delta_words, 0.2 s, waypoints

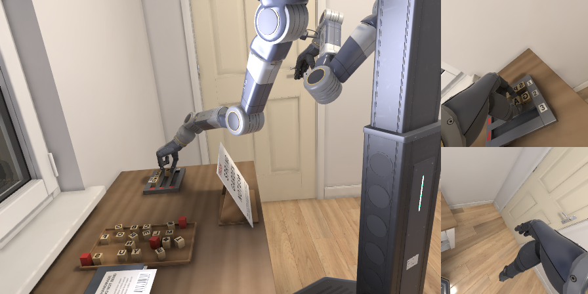R 328 216 1304, 0 100 0, -46 0 89, 96, tips 15 -12 123, 21 106 124, 4 106 125, -13 107 122, -28 104 102. L -270 509 1184, -13 99 1, 99 13 -2, 7, tips 15 -31 124, 16 -60 125, 7 -45 62, -10 -42 56, -22 -41 51. Base. Camera 550, -4 34 94, 99 10 0

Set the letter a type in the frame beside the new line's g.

R right 0 tipaway 0 L left 3 down 4 away 1 tipright 5 close 7t502485495i502514495m500501501r500500500l501501501 B500500500
